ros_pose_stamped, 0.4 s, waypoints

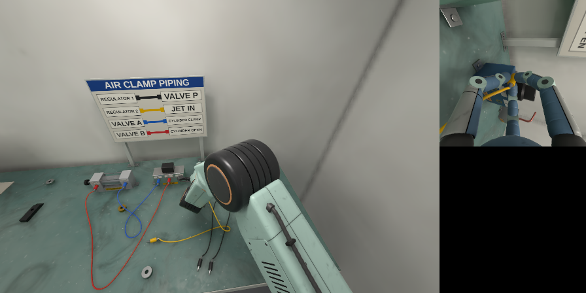R 647 196 938, 92 -21 -33, 16 -57 80, 10, tips 0 -13 146, 10 6 145, -12 7 146. Base. Head -7 38. Camera 60 199 1522, 79 -10 -61, -13 -99 0
pose: {position: {x: 0.6468, y: 0.1958, z: 0.9376}, orientation: {x: 0.751, y: 0.316, z: 0.473, w: 0.336}}
gripper: {position: 0.0101}
thumb: {thumb_x: 0.0000, thumb_y: -0.0130, thumb_z: 0.1457}
index: {index_x: 0.0101, index_y: 0.0059, index_z: 0.1449}
middle: {middle_x: -0.0124, middle_y: 0.0074, middle_z: 0.1462}
base: {forward: 0.0000, left: 0.0000, turn_left: 0.000}
head: {pan: -0.129, tilt: 0.655}

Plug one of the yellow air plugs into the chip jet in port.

pose: {position: {x: 0.6014, y: 0.1730, z: 0.9472}, orientation: {x: 0.760, y: 0.299, z: 0.494, w: 0.300}}
gripper: {position: 0.0000}
thumb: {thumb_x: 0.0000, thumb_y: -0.0108, thumb_z: 0.1449}
index: {index_x: 0.0066, index_y: 0.0042, index_z: 0.1436}
middle: {middle_x: -0.0072, middle_y: 0.0034, middle_z: 0.1436}
base: {forward: -0.0002, left: -0.0001, turn_left: 0.000}
